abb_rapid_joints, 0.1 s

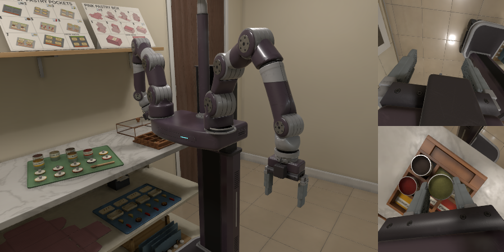R joints 103 17 32 122 -46 31 -17, -70 -382 98, -31 29 -91, 67 75 1, 47. L joints 72 23 28 103 0 26 -71, 172 528 97, 0 0 -100, 0 -100 0, 94. Torso joints 766. Base. Camera 885 858 542, -67 -69 -27, -71 71 -4
T_ROB_R: MoveAbsJ [103.1,16.5,31.7,122.5,-46.1,30.7,-17.2], vmax, fine, tool0;
T_ROB_R: g_MoveTo 47.1;
T_ROB_L: MoveAbsJ [71.5,23.0,27.8,103.1,-0.1,26.1,-71.5], vmax, fine, tool0;
T_ROB_L: g_MoveTo 94.0;
Set_torso [766.1];
Set_base [0.0,0.0,0.0];

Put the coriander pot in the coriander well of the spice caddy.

T_ROB_R: MoveAbsJ [104.8,17.2,35.6,120.9,-51.9,28.9,-12.7], vmax, fine, tool0;
T_ROB_R: g_MoveTo 37.2;
T_ROB_L: MoveAbsJ [71.5,23.0,27.8,103.1,-0.1,26.1,-71.4], vmax, fine, tool0;
